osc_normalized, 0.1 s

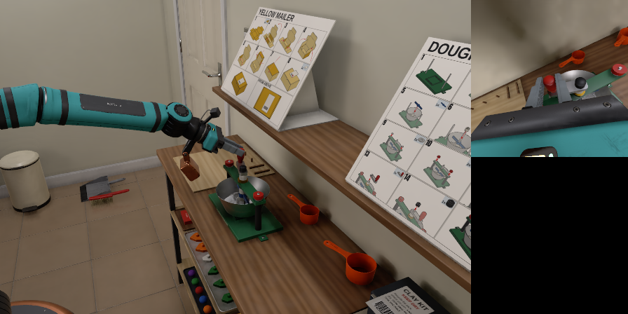R 855 146 199, 84 -15 -52, -17 -99 0, 23. Base. Camera 557 -900 722, 23 86 -45, 96 -27 -2

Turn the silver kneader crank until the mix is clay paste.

[0.065, -0.116, 0.000, 0.000, 0.000, 0.000, 0.69, 0.000, 0.000, 0.000]
